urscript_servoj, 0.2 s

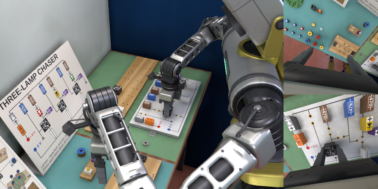R joints 14 63 -51 131 47 -85 73, 259 -243 803, 0 0 -100, -25 -97 0, 33. L joints 65 46 -55 112 80 -111 59, 408 206 1006, 0 0 -100, 0 -100 0, 110. Torso joints 442. Base. Camera 256 757 1704, 8 -77 -64, -99 -12 1
servoj([0.2451, 1.0909, -0.8877, 2.2834, 0.8269, -1.4769, 1.2775]) # right
rq_move(179) # right
servoj([1.1330, 0.8100, -0.9579, 1.9621, 1.3916, -1.9399, 1.0261]) # left
rq_move(0) # left
set_torso([0.442])
set_base([0.000, 0.000, 0.0000])

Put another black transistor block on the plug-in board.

servoj([0.2314, 1.0781, -0.9005, 2.2543, 0.8013, -1.4520, 1.2682]) # right
rq_move(255) # right
servoj([1.1333, 0.8087, -0.9586, 1.9599, 1.3909, -1.9401, 1.0254]) # left
